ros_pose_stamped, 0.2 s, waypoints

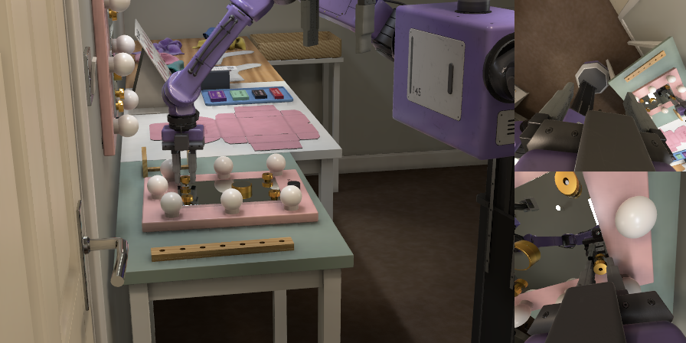R 523 -438 51, 0 0 -100, 93 -36 0, 25. L 420 180 453, 0 0 -100, 46 -89 0, 94. Base. Camera 968 1364 662, -31 -90 -31, -94 33 -2
right_pose: {position: {x: 0.5235, y: -0.4379, z: 0.0509}, orientation: {x: -0.823, y: -0.568, z: -0.002, w: 0.002}}
right_gripper: {position: 0.0248}
left_pose: {position: {x: 0.4203, y: 0.1798, z: 0.4532}, orientation: {x: 0.971, y: 0.239, z: 0.000, w: 0.001}}
left_gripper: {position: 0.0940}
base: {forward: 0.0000, left: 0.0000, turn_left: 0.000}

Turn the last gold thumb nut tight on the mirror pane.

right_pose: {position: {x: 0.5224, y: -0.4387, z: 0.0518}, orientation: {x: -0.964, y: -0.265, z: 0.001, w: -0.003}}
right_gripper: {position: 0.0000}
left_pose: {position: {x: 0.4199, y: 0.1800, z: 0.4534}, orientation: {x: 0.971, y: 0.239, z: 0.000, w: 0.001}}
